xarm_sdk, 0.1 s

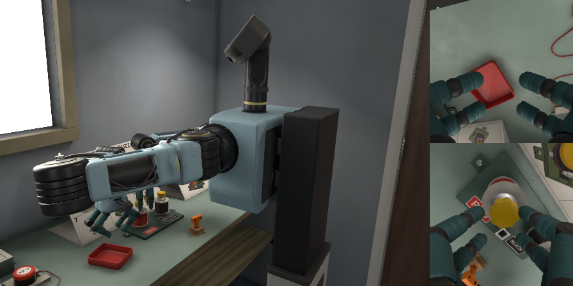R 474 -10 103, 0 0 -100, 77 -64 0, 36, tips 19 -26 131, 19 26 131, -19 26 131, -19 -26 131. L 351 242 131, 0 0 -100, 23 97 0, 32, tips 19 24 109, 19 -24 109, -19 -24 110, -19 24 109. Base. Camera -341 834 622, 51 -82 -24, -85 -53 3
right.set_servo_cartesian([473.6, -10.1, 102.7, 179.8, 0.1, 50.2])
right.set_gripper_position(275)
right.move_thumb(18.6, -26.2, 131.2)
right.move_index(18.6, 26.2, 131.2)
right.move_middle(-18.6, 25.7, 131.1)
right.move_ring(-18.6, -25.8, 130.9)
left.set_servo_cartesian([351.2, 242.3, 131.4, 179.7, 0.0, 166.7])
left.set_gripper_position(243)
left.move_thumb(18.5, 24.0, 109.3)
left.move_index(18.6, -24.2, 109.1)
left.move_middle(-18.6, -24.4, 109.6)
left.move_ring(-18.6, 24.3, 109.2)
base.move(0.0, 0.0, 0.0)

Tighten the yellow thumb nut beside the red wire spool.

right.set_servo_cartesian([486.6, -15.2, 103.2, 179.9, 0.1, 91.2])
right.move_index(18.6, 26.1, 131.3)
right.move_middle(-18.6, 25.4, 130.6)
right.move_ring(-18.6, -25.5, 130.4)
left.set_servo_cartesian([351.2, 242.2, 131.5, 179.7, 0.0, 166.7])
left.set_gripper_position(242)
left.move_thumb(18.5, 23.9, 109.4)
left.move_index(18.6, -24.5, 109.2)
left.move_middle(-18.6, -24.3, 109.7)
left.move_ring(-18.6, 24.5, 109.3)
base.move(0.0, 0.2, 0.0)
